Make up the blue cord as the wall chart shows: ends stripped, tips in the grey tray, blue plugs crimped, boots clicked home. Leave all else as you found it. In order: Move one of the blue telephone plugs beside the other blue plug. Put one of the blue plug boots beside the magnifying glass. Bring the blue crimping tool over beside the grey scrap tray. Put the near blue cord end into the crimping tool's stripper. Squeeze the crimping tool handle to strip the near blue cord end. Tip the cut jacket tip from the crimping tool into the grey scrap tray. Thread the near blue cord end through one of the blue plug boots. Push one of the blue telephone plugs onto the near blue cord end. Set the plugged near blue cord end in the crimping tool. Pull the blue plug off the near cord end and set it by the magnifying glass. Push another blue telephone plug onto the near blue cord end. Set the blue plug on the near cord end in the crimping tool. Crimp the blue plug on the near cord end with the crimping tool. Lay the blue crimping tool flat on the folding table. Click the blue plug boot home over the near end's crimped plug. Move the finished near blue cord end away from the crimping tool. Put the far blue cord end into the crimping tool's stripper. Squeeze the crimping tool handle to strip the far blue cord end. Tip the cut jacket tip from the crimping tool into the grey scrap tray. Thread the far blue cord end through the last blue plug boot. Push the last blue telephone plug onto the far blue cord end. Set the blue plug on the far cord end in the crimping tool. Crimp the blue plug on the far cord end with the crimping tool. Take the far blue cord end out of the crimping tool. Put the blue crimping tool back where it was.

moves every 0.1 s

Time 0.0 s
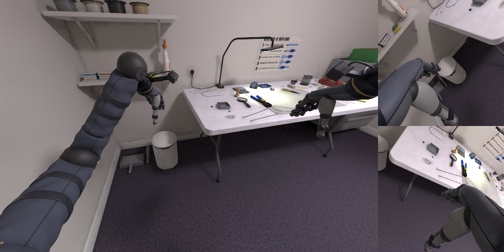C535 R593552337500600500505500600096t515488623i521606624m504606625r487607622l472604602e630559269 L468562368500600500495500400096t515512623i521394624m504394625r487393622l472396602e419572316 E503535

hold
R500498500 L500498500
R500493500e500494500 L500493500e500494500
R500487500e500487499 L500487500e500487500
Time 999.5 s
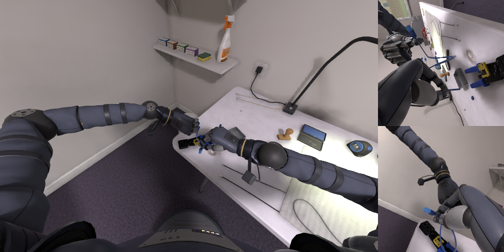C550 R513604318444580523439442554000t515540626i518552626m506545563r490544556l478542550e628583262 L509611349567554551439499579000t514459624i517448625m507455563r490457556l478458551e396563308 E502550

R494526480503489495500 L499509499496515501500t502493498i501507498
R494526480503488495500 L498509500496515500500t501495499i500505499m500500502r500500501l501500501
R494526481503488496500 L498510500497515500500m500500503r500501502l501501502
R494526480503488497500 L499510500496515500500i501506498m500501503r500501503l501501502
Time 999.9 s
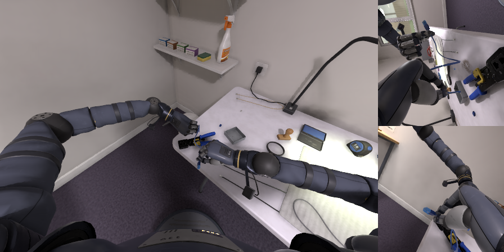C550 R510616309446582518427444539000t515540626i518552626m506545563r490544556l478542550e628581263 L508616348576557532459504591000t514458624i517449625m507455565r490458558l478459553e401568310 E502550

R494526479503488497500 L499509501496515499500t501495499m500501503
R494525479503488497500 L499510501496516498500t501494498i501506498l500500501
R493525479502488498500 L499510500497515498500t501493498i501507498m500499500
R493525479502489499500 L500506500498509499500t502492497i502509497m500499498r500499499l500500499
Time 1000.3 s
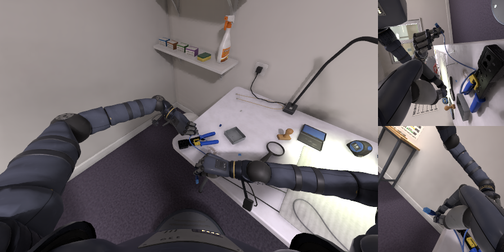C550 R507627299446584512420445523000t515540626i518552626m506545563r490544556l478542550e627579269 L508619347583555511480510597000t514458624i517448626m507456567r490458559l478459554e411573314 E502550

R493524478502489500500 L500502500t502491497i502510496r500499498l500499498
R492524477501488500500 Lt502490497i502510496m500500498r500499498
R492523478501489501500 Lt502489496i501511496m500500498r500499498
R492523478501489502500 Ll501500499
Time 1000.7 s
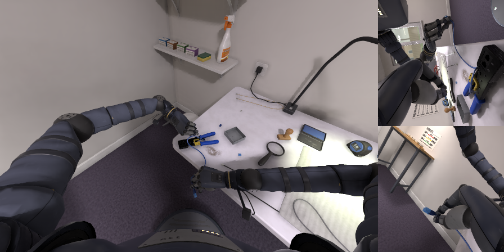C550 R504638289444583505418444508000t515540626i518552626m506545563r490544556l478542550e623578277 L508620347583556510481510598000t514458624i517448626m507455564r490457557l478458552e412573315 E502550

R493522478500490502500 Lm500500499
R496513486500494501500 Lr500500499l500500499
hold
R500500499 Lm500499499
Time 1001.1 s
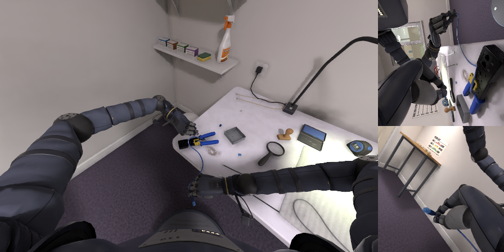C550 R503642285442582501418442502000t515540626i518552626m506545563r490544556l478542550e619579282 L508620347582556510481510598000t514458624i517448626m507455563r490457556l478458551e412573315 E502550

hold
hold
hold
hold
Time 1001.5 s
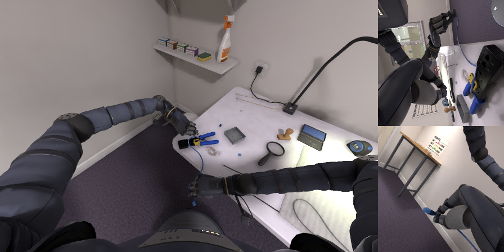C550 R503643285442582501418442502000t515540626i518552626m506545563r490544556l478542550e619579282 L508620347582556510481510598000t514458624i517448626m507454563r490457556l478458551e412573315 E502550

hold
hold
hold
hold
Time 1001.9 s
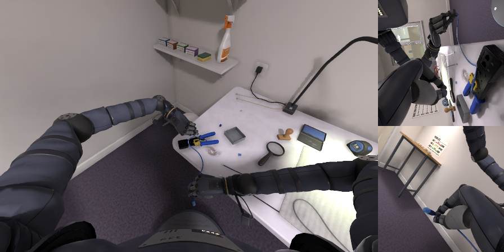C550 R503642285442582501418442502000t515540626i518552626m506545563r490544556l478542550e619579282 L508620347582556510481510598000t514458624i517448626m507454563r490457556l478458551e412573315 E502550

hold
hold
hold
hold
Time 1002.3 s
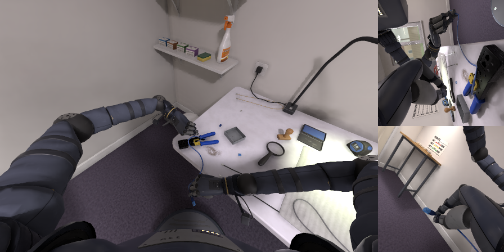C550 R503642285442582501418442502000t515540626i518552626m506545563r490544556l478542550e619579282 L508620347582556510481510598000t514458624i517448626m507454563r490457556l478458551e412573315 E502550

hold
hold
hold
hold
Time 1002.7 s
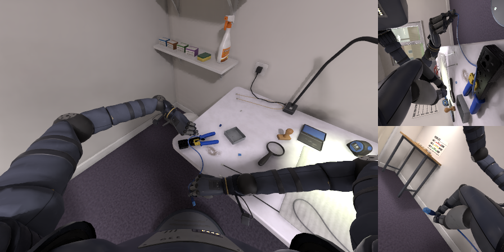C550 R503642285442582501418442502000t515540626i518552626m506545563r490544556l478542550e619579282 L508620347582556510481510598000t514458624i517448626m507454563r490457556l478458551e412573315 E502550

hold
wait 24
Re501503496
hold
Re501505494
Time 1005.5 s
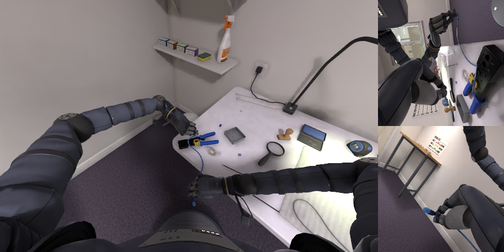C550 R503643285442582501418442502000t515540626i518552626m506545563r490544556l478542550e620580281 L508620347582556510481510598000t514458624i517448626m507454563r490457556l478458551e412573315 E502550

hold
Re501505494
R501498503500501500500 L499499501500499499500t502490497i502511496
R504489512497504503500 L495496503501495497500t502496498i501504498m500501503r500501502l501500501
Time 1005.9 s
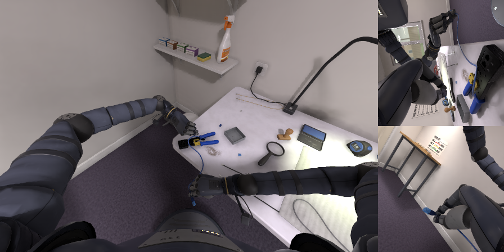C550 R503642285442582501418442502000t515540626i518552626m506545563r490544556l478542550e620582279 L508620347583555511480510597000t514458624i517448626m507454563r490457556l478458551e412573314 E502550

R507479521493508506500e509492491 L490494504503492495500t502507500i499492500m500502507r500502507l501501503
R509475525492509506500e510491489 L487494505503490493500t501513500i498487500m500503509r500501506l501502507
R509475524492509506500e509491490 L488493505503490493500m500502505r500501504l500501504
R508475524492509507500e508491492 L489493505502490493500i499493500m500501503r500500502
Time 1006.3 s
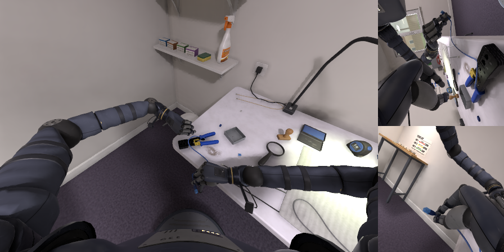C550 R506632295436577500425437519000t515540626i518552626m506545563r490544556l478542550e625577275 L503617350585547525468509594006t515469624i515438626m507458571r490459562l479460556e403575309 E502550

R508474524492510507500 L489493505501489494500m500500502r500500502l500500502
R508474524492510507500 L488494505501489494500r500500502
R508474523492509507500 L488492505501490494500i500499500m499499501r500500502
R508473522492509506500 L488493504501490494500m499499501l500500501
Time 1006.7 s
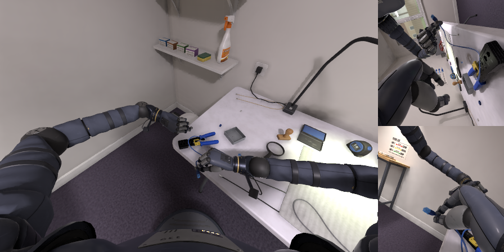C550 R509621305428569500436433537000t515540626i518552626m506545563r490544556l478542550e628574272 L498613353583539539454511588010t515471624i515435625m507457573r490459565l478460558e395577303 E502550

R507472522492510506500 L489492504501489495500r500501501
R507472522493510507500 L488493503500489495500
R507473521493509507500 L488492503499490495500l501501501
R506472521492509507500 L489492503499490496500
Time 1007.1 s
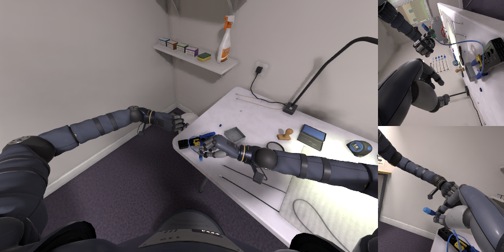C550 R512608315422562503448433553000t515540626i518552626m506545563r490544556l478542550e630572268 L493610355579533552441515580011t515471624i515435625m506457574r490460566l478461559e388578296 E502550

R506472521492510507500 L489491503499489496500
R506472520492510506500 L489491501499489496500
R506471519492509506500 L489491500499489496500
R505470519492509507500 L490490499498489497500
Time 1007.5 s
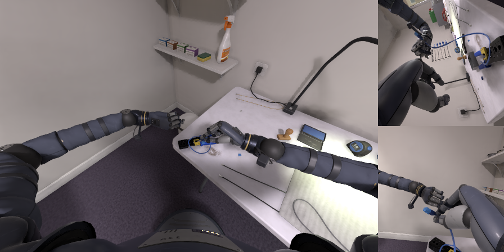C550 R514595324417555507463436568000t515540626i518552626m506545563r490544556l478542550e631573265 L488606356571530564430520569011t515471624i515435625m506457574r490460566l479461560e382578290 E502550

R504470519492510507500 L490489498498489497500
R504470519492510506500 L492489495498490498500
R505470518493509506500 L495489492498490498500
R505469518493510507500 L500489490497489498500
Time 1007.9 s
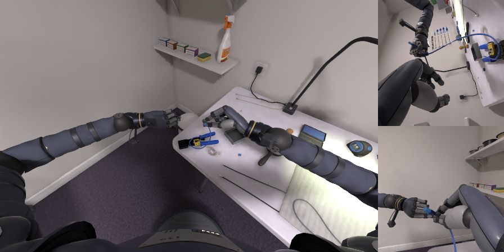C550 R516582332413548512479443579000t515540626i518552626m506545563r490544556l478542550e627585262 L484601355561530573421524556011t515471624i515435625m506457574r490460566l479461560e377576283 E502550

R504468518492510507500 L504491488497489499500
R504468518492510507500 L508493488497490499500
R503467517493510507500 L510495488497490499500
R502467516493510506500 L512497488497490500500
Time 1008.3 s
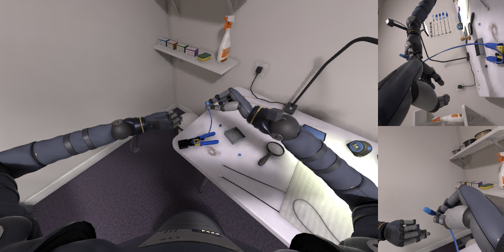C550 R518568340411541520497452587000t515540626i518552626m506545563r490544556l478542550e619595266 L487598350549533581413528541011t515471624i515435625m506457574r490460566l479461560e375575281 E502550

R501467515492510506500 L513497489497490501500
R500467514492509507500 L514498490496490501500
R500467514492509507500 L514498490496490501500
R500467514492510506500 L514498491496490501500
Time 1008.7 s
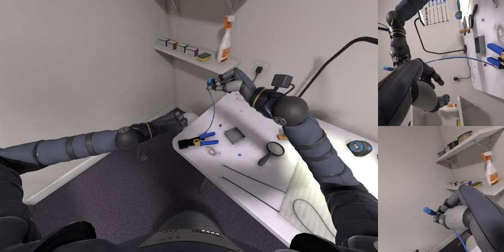C550 R518555346411536527512462592000t515540626i518552626m506545563r490544556l478542550e610598278 L491597346537537585408529527011t515471624i515435625m506457574r490460566l479461560e378574285 E502550

R499467512492510506500 L514499492496490502500
R498466511492509506500 L515499492496490503500
R497466511493509506500 L516499492496491503500
R496466510493509506500 L516500493496491503500
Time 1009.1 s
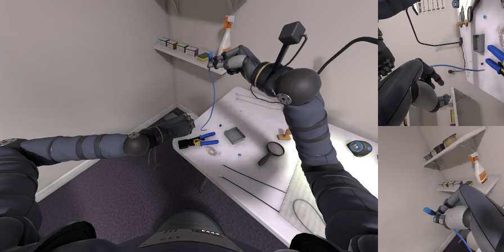C550 R517538352412531536530476592000t515540626i518552626m506545563r490544556l478542550e600593293 L498597342521545587404526510011t515471624i515435625m506457574r490460566l479461560e385576294 E502550

R495465509492510506500e479470534 L515500494496490504500
R494465507492510506500 L516500495496490504500
R494465506492509506500 L516501496496491504500
R492465505492509507500 L516501497496491505500
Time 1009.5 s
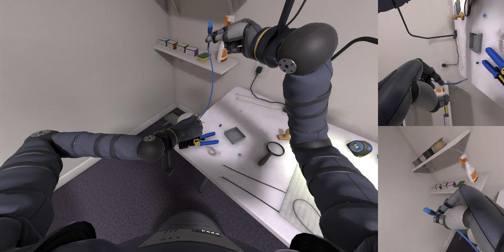C550 R515523356415527545545491589000t515540626i518552626m506545563r490544556l478542550e590579307 L504598340506551586402521495011t515471624i515435625m506457574r490460566l479461560e398579304 E502550

R491468503493509506500 L517500497497491505500
R494481501496505503500 L517500498497491506500
Rt503515495 L517502500496491506500
L518502501496492506500
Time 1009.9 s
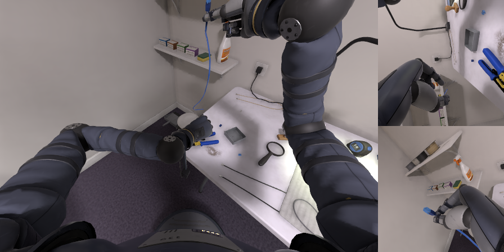C550 R513514357417526550552500586000t515540626i518552626m506545563r490544556l478542550e583570313 L511598339490555583403512480011t515471624i515435625m506457574r490460566l479461560e415581312 E502550

R502500500500500500500 L518502503497492507500
L516502505497492507500
L513502505497493506500
L508501503498496504500
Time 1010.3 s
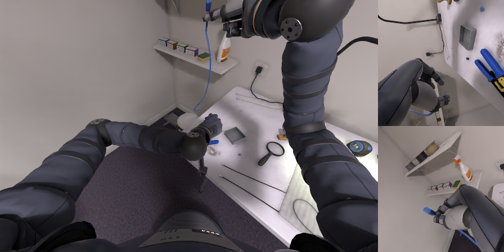C550 R513514357417526550552500585000t515540626i518552626m506545563r490544556l478542550e583570313 L517599341475557578405501469011t515471624i515435625m506457574r490460566l479461560e430581317 E502550

hold
R499500499
hold
hold
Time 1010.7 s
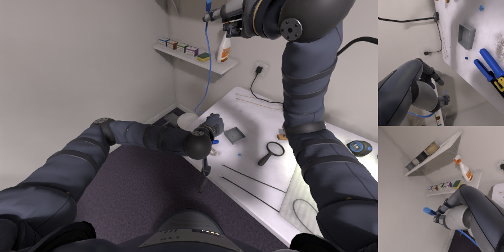C550 R513514357417526550552500586000t515540626i518552626m506545563r490544556l478542550e583570313 L518600341474558577405500468011t515471624i515435625m506457574r490460566l479461560e431581317 E502550

hold
hold
hold
hold
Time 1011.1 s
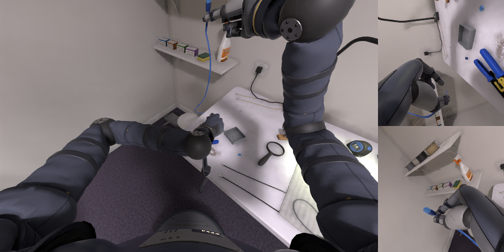C550 R513514357417526550552500586000t515540626i518552626m506545563r490544556l478542550e583570313 L518600341474558577405500468011t515471624i515435625m506457574r490460566l479461560e431581317 E502550

hold
hold
hold
L499500500501499499500
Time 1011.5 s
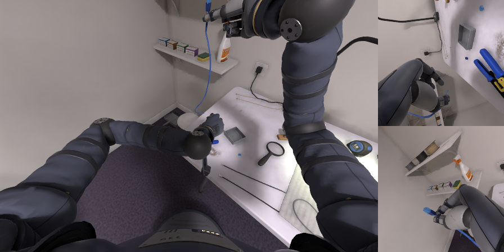C550 R513514357417526550552500586000t515540626i518552626m506545563r490544556l478542550e583570313 L518599341474557577405500468011t515471624i515435625m506457574r490460566l479461560e431581317 E502550

L498500503504497494500
L498500506507495488500
L497500508508494486500
L496500508509494486500
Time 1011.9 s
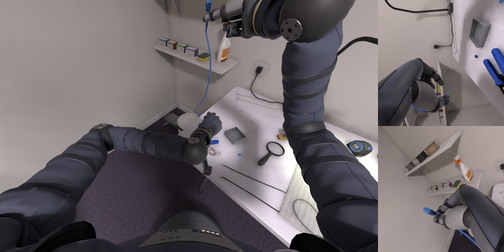C550 R513514357417526550552500586000t515540626i518552626m506545563r490544556l478542550e583570313 L517599344477554581410519462011t515471624i515435625m506457574r490460566l479461560e429586315 E502550

L497500508510494485500e493512492
L497500508509494485500
R500500500 L497500509509494486500
L497500509509494486500
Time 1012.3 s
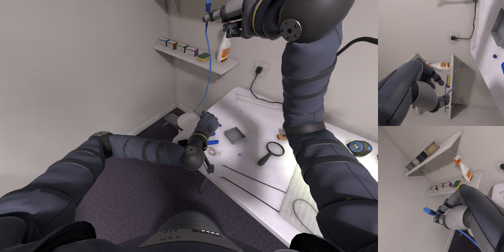C550 R513514357417526550552500586000t515540626i518552626m506545563r490544556l478542550e583570313 L516599348481547586420544458011t515471624i515435625m506457574r490460566l479461560e426591311 E502550

L497501508509493486500
L497501508509493485500
L498500508509494485500
L498500508509494486500e505510495
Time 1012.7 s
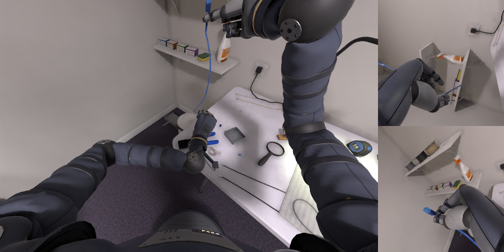C550 R513514357417526550552500586000t515540626i518552626m506545563r490544556l478542550e583570313 L515599352482540590437566458011t515471624i515435625m506457574r490460566l479461560e427598307 E502550

L497500508509494486500e507509495
L498500508509494487500e507509494
L499500504505496492500e506506496
L500500501502499497500
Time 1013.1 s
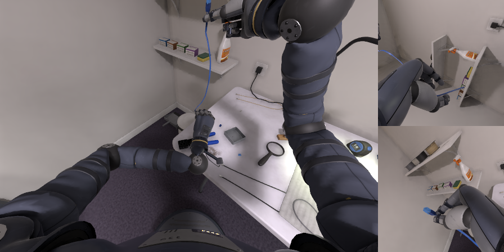C550 R513514357417526550552500586000t515540626i518552626m506545563r490544556l478542550e583570313 L514599354481534592451578461011t515471624i515435625m506457574r490460566l479461560e429601305 E502550

hold
hold
L498503504505502501500t500496500i500504500
L497506508511505503500i500504499
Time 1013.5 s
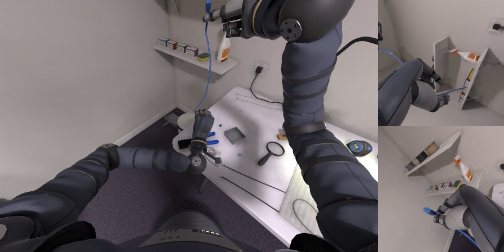C550 R513514357417526550552500586000t515540626i518552626m506545563r490544556l478542550e583570313 L513599356483528594449580467008t515470624i515436626m506457574r490460566l479461560e428601305 E502550

L497507510514506504500t501492498i501508498m500500498r500499498l500500498
L498507509514507503500t501500500i500501500m500500501r500499500l500499500
L498507509513507503500t500497499i500503499m500499500r500500499l500500499
L498507509512506504500t500501501i500499501m500500501r500500501l500500501
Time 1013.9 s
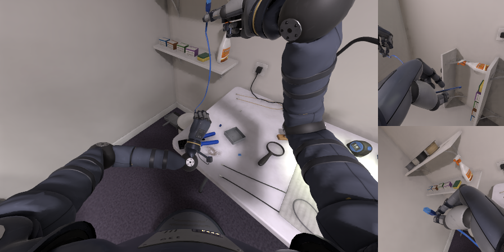C550 R513514357417526550552500586000t515540626i518552626m506545563r490544556l478542550e583570313 L513602360492507599443581489002t515466623i516441624m506456574r490460565l479461559e424599305 E502550

L498505505508504502500t500499500i500501500
Lt500501501i500499501
Lt500498500i500502500
Lt500501500i500499500
hold
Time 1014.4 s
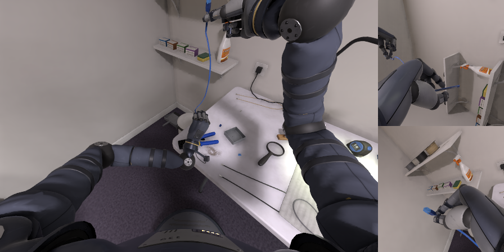C550 R513514357417526550552500586000t515540626i518552626m506545563r490544556l478542550e583570313 L513602361494503600442581494003t515466624i516440625m506457574r490459566l479461560e423599305 E502550

hold
L500499501e501497503
L501498500
hold
hold
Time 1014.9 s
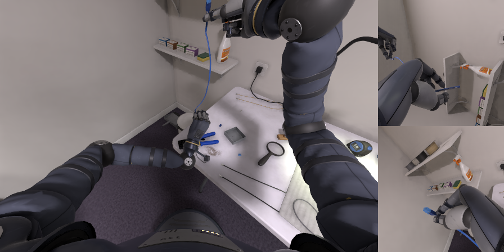C550 R513514357417526550552500586000t515540626i518552626m506545563r490544556l478542550e583570313 L513602361494503600442581494004t515467624i516440625m506457574r490459566l479461560e423598306 E502550

L500500500
hold
Lt500497500i500502500
Lt500496500i500503500
hold
Lt500497500i500503500
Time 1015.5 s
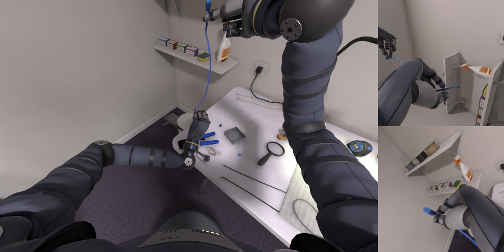C550 R513514357417526550552500586000t515540626i518552626m506545563r490544556l478542550e583570313 L513602361494503600442581494000t515463624i516443625m506457574r490459566l479461560e423598306 E502550

Lt500497500i500503500
Lt499497500i500503500
Lt499497500i500503500
Lt500496500i501504500
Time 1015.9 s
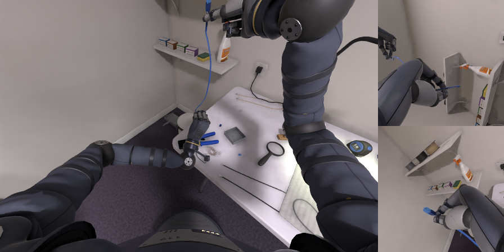C550 R513514357417526550552500586000t515540626i518552626m506545563r490544556l478542550e583570313 L513602361494503600442581494000t515461624i516445626m506457574r490459566l479461560e423598306 E502550

Lt501498499i501502499
Lt501497498i501503498m500500498r500500498l500500498
Lt501495498i501505498m500500497r500500497
Li500505499m500500497l501500497
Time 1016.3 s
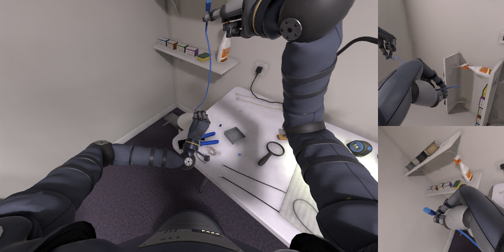C550 R513514357417526550552500586000t515540626i518552626m506545563r490544556l478542550e583570313 L513602361494503600442581494000t515460624i517446625m506457572r490460564l479461558e423598306 E502550

Lm500500497r500500497
Ll500499498
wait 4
Lt501493498i501506498m500500499r499499499
Lt501490497i502509497m500500497r499499498l500499498
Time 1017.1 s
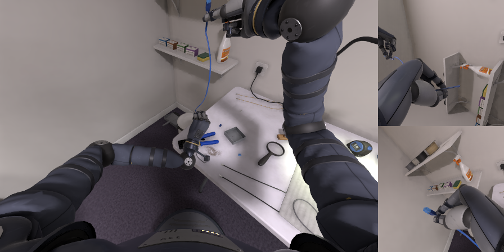C550 R513514357417526550552500586000t515540626i518552626m506545563r490544556l478542550e583570313 L513602361494503600442581494000t515460624i516446625m506457569r490459561l479460555e423598306 E502550

Lt501489497i502510497r500500497
Lm500500497r500499497l500499498
Li501510496m500500497l500499498
Lr500499498l500499498
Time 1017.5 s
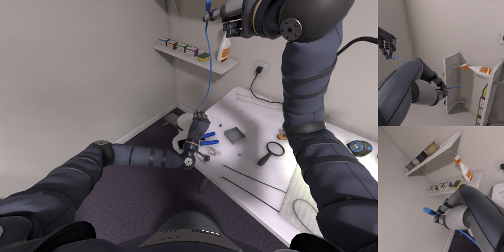C550 R513514357417526550552500586000t515540626i518552626m506545563r490544556l478542550e583570313 L513602361494503600442581494000t515459624i517447626m506457565r490458558l478458553e423598306 E502550

R501502500 L500499500500500501500
R504514499503496498500 L500496499499503507500m500499499r500499499
R507527498506493495500 L499492499497506514500
R509532496508492494500 L498491499496507516500
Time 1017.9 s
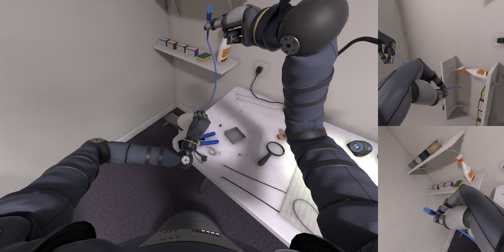C550 R515520357416527547547494588000t515540626i518552626m506545563r490544556l478542550e587577309 L513600361498504600433574495000t515459624i516447625m506456564r490457556l478458551e419594307 E502550

R508533494508491494500e527531472 L498490498497507516500
R505533492508491494500e527528470 L497490497497508516500
R504533491508491494500e524526469 L497491497496508515500
R504533491508491494500e522524467 L497491496496508514500
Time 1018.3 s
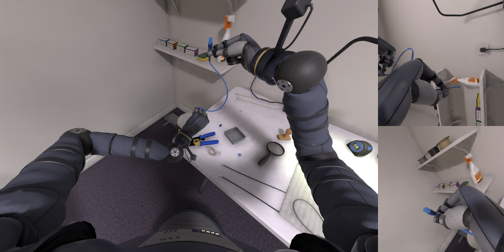C550 R517535353413530539534479592000t515540626i518552626m506545563r490544556l478542550e598590296 L512596360507510599417556500000t515459624i516447625m506455564r490457556l478458551e410583310 E502550

R503532490507491494500e521521467 L497492495496509514500
R502532489507491494500 L497495493497509514500
R501532488508491494500 L497498492497509513500e486471502
R501532488508491494500 L497502493496509513500
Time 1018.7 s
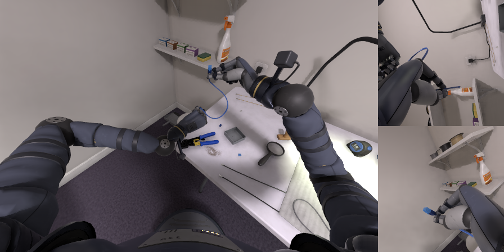C550 R518549348411534531519466592000t515540626i518552626m506545563r490544556l478542550e607598282 L511595357518517597408538510000t515459624i516447625m506455564r490457556l478458551e403571311 E502550

R501531488507491494500 L497504494496510513500
R500531487507491494500 L497505494496510512500
R499531486508491494500 L497505495496510511500
R498531485508491494500 L498506496497510511500
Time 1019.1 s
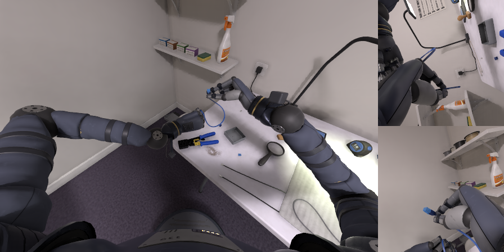C550 R518563342411539523503454589000t515540626i518552626m506545563r490544556l478542550e616598269 L511597354528527592405522522000t515459624i516447625m506455564r490457556l478458551e399561310 E502550

R498530485507491494500 L498507496497510510500
R498530485507491494500 L497507497496511510500
R497530485507491494500 L497506497496511509500
R497529484507491494500 L498507497496511508500
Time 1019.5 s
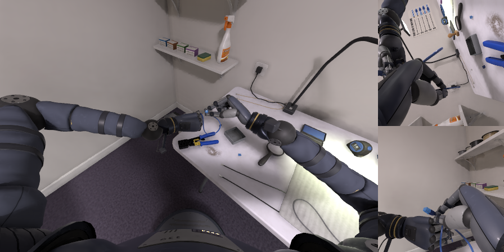C550 R517577336412545516487445583000t515540626i518552626m506545563r490544556l478542550e623592262 L510600352537536586407509537000t515459624i516447625m506455564r490457556l478458551e397553310 E502550

R496529483508491493500 L498507498496512508500
R496529483508491493500 L498507498496512508500
R496528483507491494500 L498507498497512507500
R496528482507491494500 L498508498497512506500
